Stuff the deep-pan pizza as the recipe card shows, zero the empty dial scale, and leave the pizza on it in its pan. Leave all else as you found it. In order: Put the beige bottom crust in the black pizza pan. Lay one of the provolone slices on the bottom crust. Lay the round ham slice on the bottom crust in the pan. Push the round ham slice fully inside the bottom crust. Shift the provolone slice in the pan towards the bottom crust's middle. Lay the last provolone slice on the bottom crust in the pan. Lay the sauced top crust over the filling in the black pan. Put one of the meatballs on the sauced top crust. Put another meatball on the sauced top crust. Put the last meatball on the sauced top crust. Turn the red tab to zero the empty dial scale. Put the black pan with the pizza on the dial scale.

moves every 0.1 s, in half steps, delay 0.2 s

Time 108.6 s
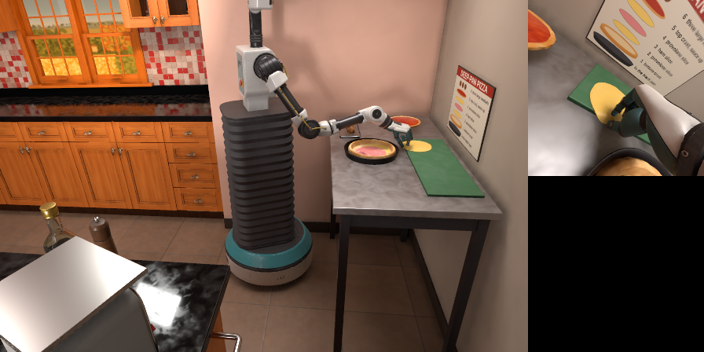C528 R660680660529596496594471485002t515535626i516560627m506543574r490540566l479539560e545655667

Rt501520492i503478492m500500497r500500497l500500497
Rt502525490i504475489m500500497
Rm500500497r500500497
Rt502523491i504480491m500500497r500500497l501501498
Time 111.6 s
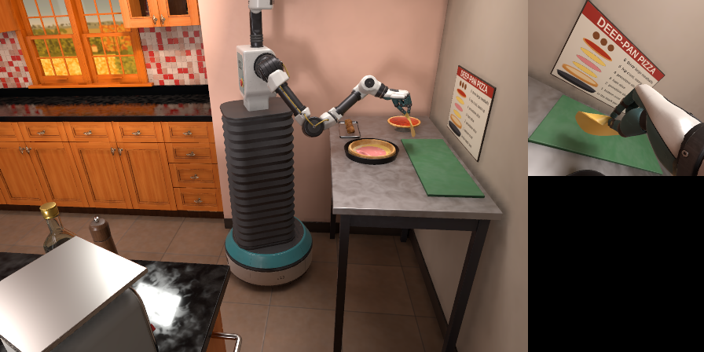C528 R654637654544589486585454474000t515538625i517552625m506545563r490543556l478542551e547651659

R407502461500536500500
R424500469500528500500
R445500478499520502500
R468500490499512502500
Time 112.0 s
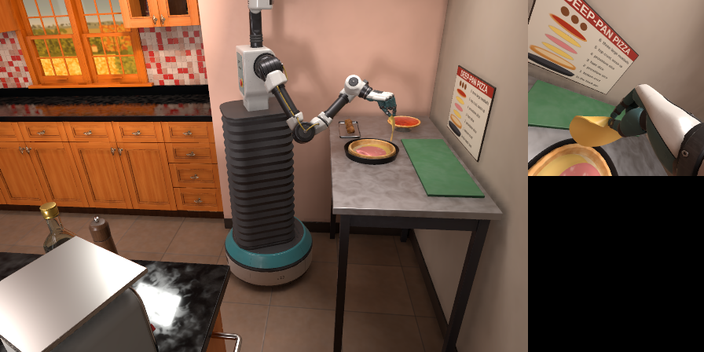C528 R635637645540588476575453454000t515538625i517552625m506545563r490543556l478542551e536654651

R485500497
hold
R499498502
hold
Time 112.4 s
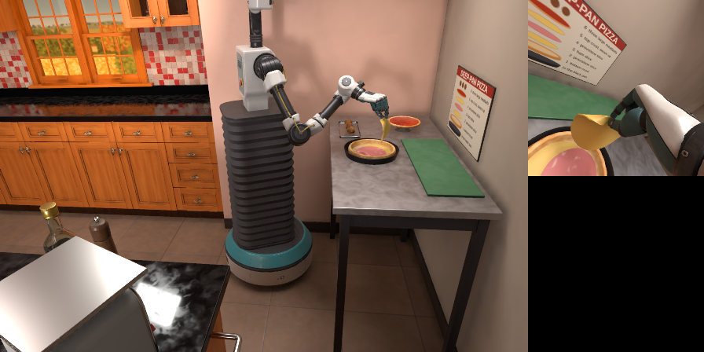C528 R627637642537588472571453447000t515538625i517552625m506545563r490543556l478542551e532654647

hold
hold
hold
R499498504
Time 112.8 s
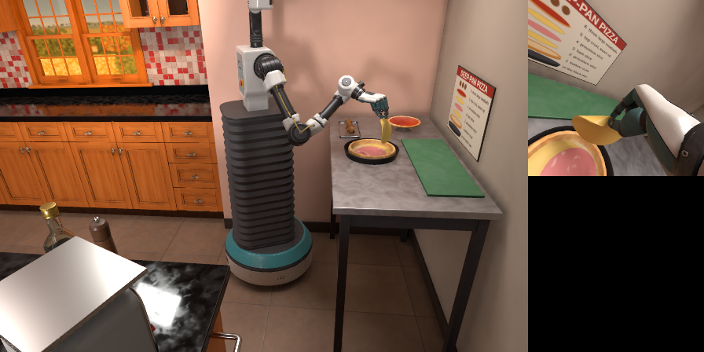C528 R627637641537589472571453447000t515538625i517552625m506545563r490543556l478542551e532654647

hold
R500496503
hold
hold
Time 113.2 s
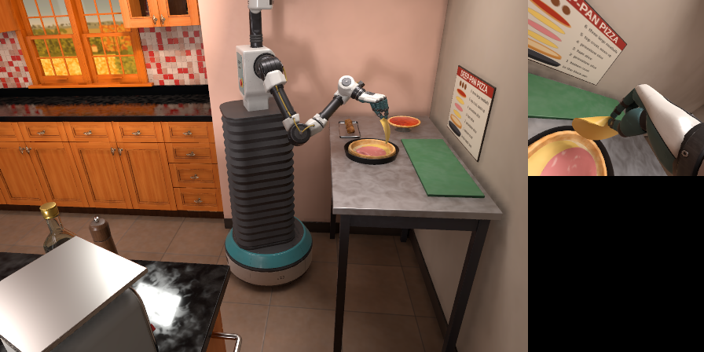C528 R627637642537589472571454447000t515538625i517552625m506545563r490543556l478542551e532655648

hold
hold
hold
hold
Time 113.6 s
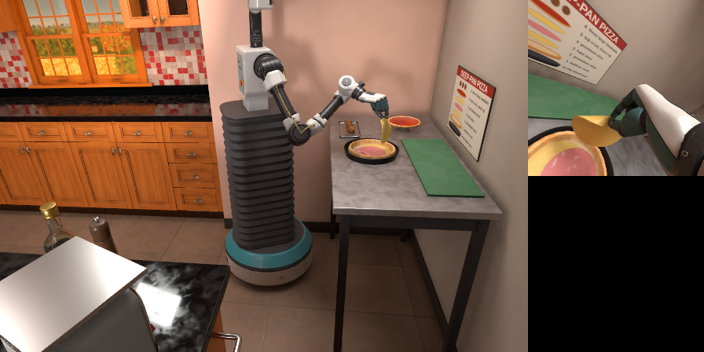C528 R627637642537589472571454447000t515538625i517552625m506545563r490543556l478542551e532654647

hold
R499520502
R499544502
R499560502
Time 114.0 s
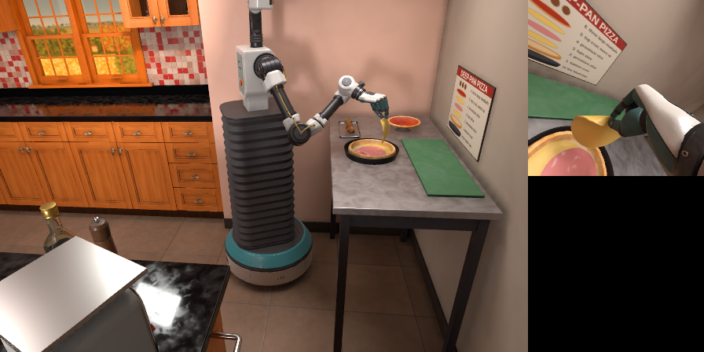C528 R627637642537589472571453447000t515538625i517552625m506545563r490543556l478542551e532654647

R495560504
R484556513502500501500
R472548522502500504500
R462542529504500505500
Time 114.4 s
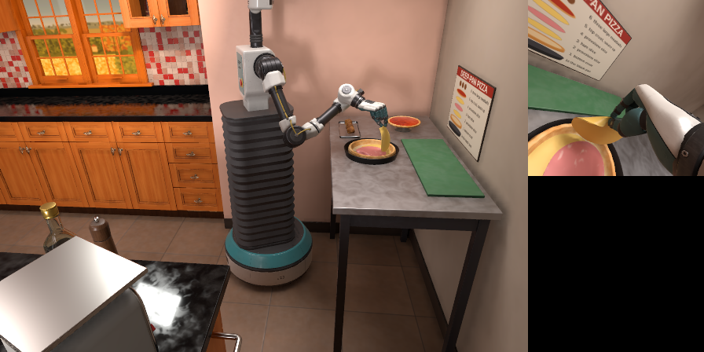C528 R627648641537589472571454447000t515538625i517552625m506545563r490543556l478542551e525657648

R458538532505500506500
R461538531507500507500
R465536529507500510500
R470536525511500515500
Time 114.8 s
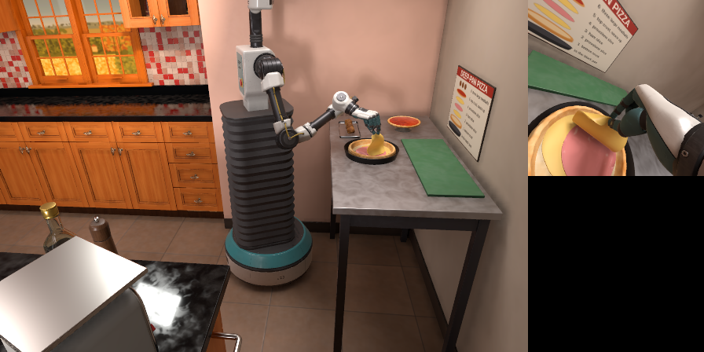C528 R620658647534590474572457446000t515538625i517552625m506545563r490543556l478542551e517662654

R472536522513500519500
R476536520515500520500
R476536520515500520500
R480532518513500519500
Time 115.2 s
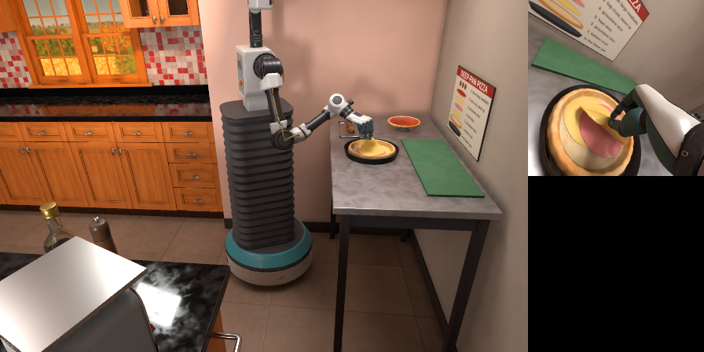C528 R613666652525595481576469443000t515538625i517552625m506545563r490543556l478542551e513664658

R482528515511500515500
R490516510506500509500
hold
hold
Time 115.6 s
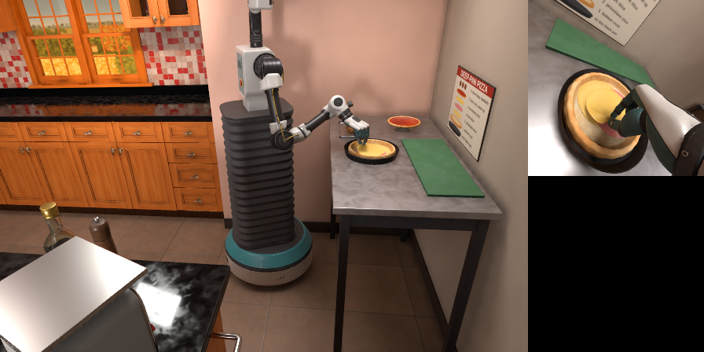C528 R608674655512599490579484441000t515538625i517552625m506545563r490543556l478542551e512665659

hold
R499496502
hold
Rt502519492i503484492m500500501r500500501l500500501
Rt501507497i501496498m500499505r500499502
Rt499492499i498511500m500499509r500499505l501499504
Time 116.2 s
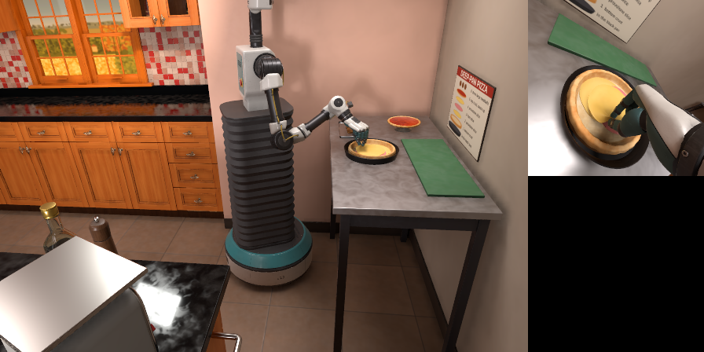C528 R607675656511599491579486441000t515538625i517552625m506545563r490543556l478542551e512665660

Rt498487500i496516500m500500508r500498505l501498505
Rt499485500i497517500m500500506r500499504
Rt500491501i499510501
Rt500497500i500503500r500500502l500500502
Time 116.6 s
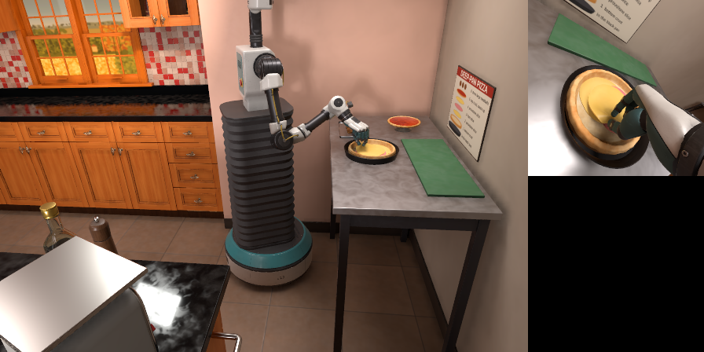C528 R607675656511599491579486441004t515533624i516560625m506544571r490542560l479541554e512665660

Rm500500501r500500502
R497488505t500501500i500499500l500500502
R493472507500500497500r500500502
R490460510498500496500
